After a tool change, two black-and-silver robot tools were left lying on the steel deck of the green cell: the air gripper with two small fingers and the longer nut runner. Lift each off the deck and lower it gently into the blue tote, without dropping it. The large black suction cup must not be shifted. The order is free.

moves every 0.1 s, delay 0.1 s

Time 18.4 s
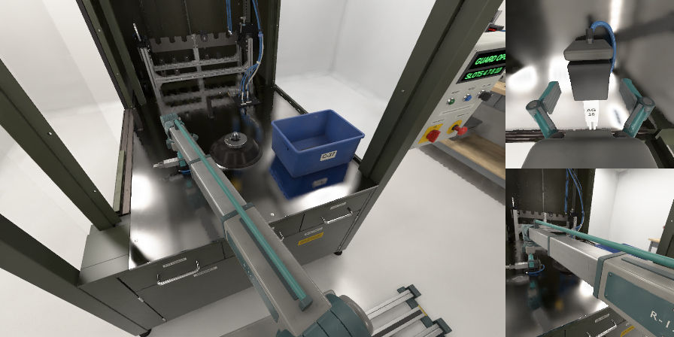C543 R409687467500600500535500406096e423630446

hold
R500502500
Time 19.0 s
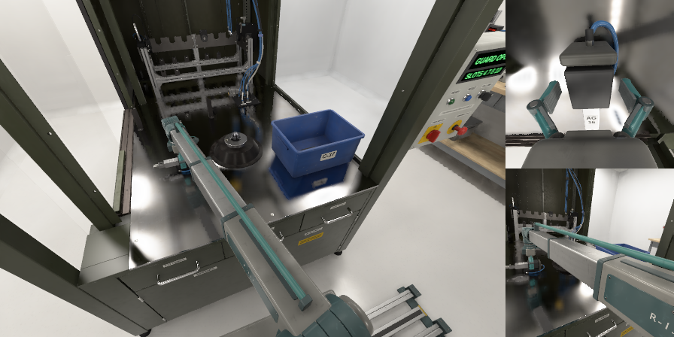C543 R409689467500600500535500406086e423631446

R500500500500500500461
hold
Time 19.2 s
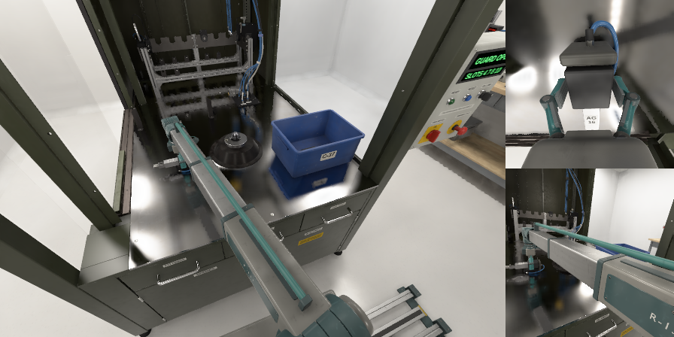C543 R409689467500600500535500406060e423631446

hold
hold
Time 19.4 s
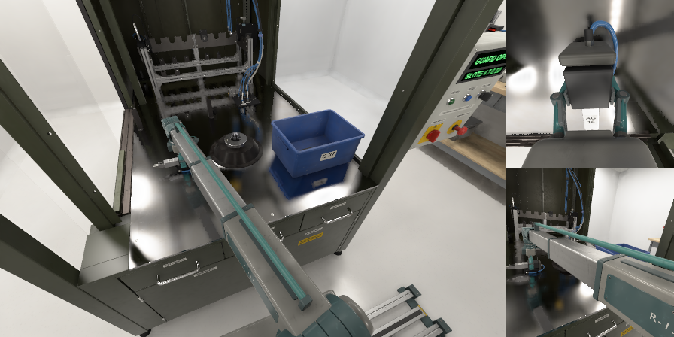C543 R409689467500600500535500406054e423631446

hold
hold
